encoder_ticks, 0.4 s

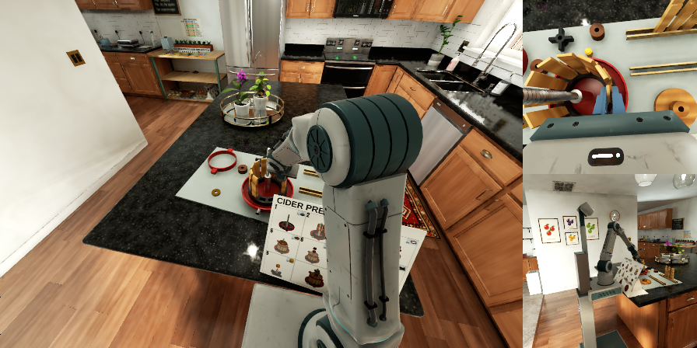R joints -34 21 -9 116 -42 21 70, 569 175 168, 52 -7 -85, -13 -99 0, 8. Torso joints 613. Base. Head 11 44. Camera 4 166 713, 71 14 -70, 19 -98 0
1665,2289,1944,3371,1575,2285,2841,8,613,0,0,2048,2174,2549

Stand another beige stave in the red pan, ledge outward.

1664,2289,1943,3372,1574,2284,2843,18,613,0,0,2048,2173,2549
